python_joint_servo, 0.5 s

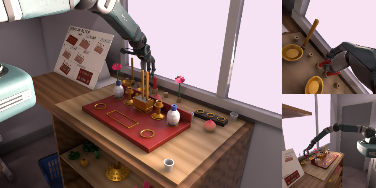R joints 4 75 54 14 0, 810 -42 82, 0 0 -100, 100 -7 0, 14, tips 15 32 124, 24 60 126, 6 62 125. Torso joints 828. Base. Camera -196 -553 509, 80 43 -42, 48 -88 1
arm.servo_j([0.076, 1.312, 0.934, 0.251, -0.002])
arm.gripper.move(0.014)
arm.move_thumb(0.015, 0.032, 0.124)
arm.move_index(0.024, 0.060, 0.126)
arm.move_middle(0.006, 0.062, 0.125)
torso.move(0.828)
base.move(0.000, 0.000, 0.000)

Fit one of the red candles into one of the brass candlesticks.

arm.gripper.move(0.000)
arm.move_thumb(0.015, 0.038, 0.124)
arm.move_index(0.023, 0.053, 0.125)
arm.move_middle(0.006, 0.057, 0.125)
